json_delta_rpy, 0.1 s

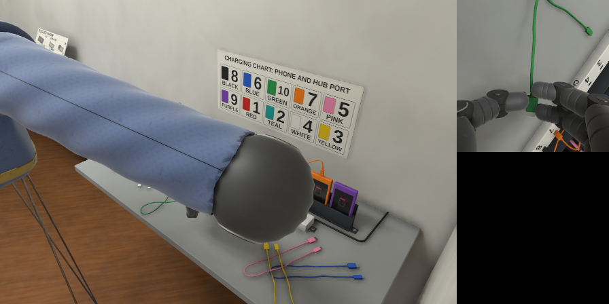R 544 -278 939, 46 26 -85, 62 59 51, 5, tips 0 -17 159, 15 7 162, -15 14 161. Base. Camera 39 -950 1661, 58 61 -54, 73 -69 1

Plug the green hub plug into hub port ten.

{"arm": {"position": {"x": 1.5, "y": -20.7, "z": 1.2}, "rotation": {"roll": 5.3, "pitch": -0.7, "yaw": -6.6}, "grip": 0.00}}
